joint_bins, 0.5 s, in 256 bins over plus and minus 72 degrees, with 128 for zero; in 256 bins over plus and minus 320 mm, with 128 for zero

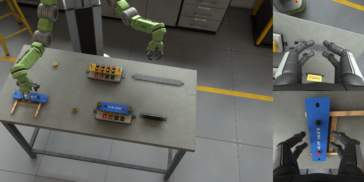R joints 30 39 4 62 131 134 126, 561 -471 43, 0 0 -100, 91 -42 -1, 68, tips 18 -42 146, 18 42 146, -18 42 146, -18 -42 146. L joints 20 10 62 46 104 165 -19, 540 363 155, 0 1 -100, 23 97 1, 22, tips 18 19 146, 18 -19 146, -18 -19 147, -18 19 146. Torso joints 751. Base. Camera 1589 -177 1548, -49 21 -84, 29 95 6

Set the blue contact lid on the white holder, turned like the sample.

128 127 125 128 134 119 134 138 128 128 128 128 128 128 128 128 128 128 128 128 128 128 128 128 128 128 128 46 128 128 128 128 128 128 128 128 128 128 128 128 128 128 128 128
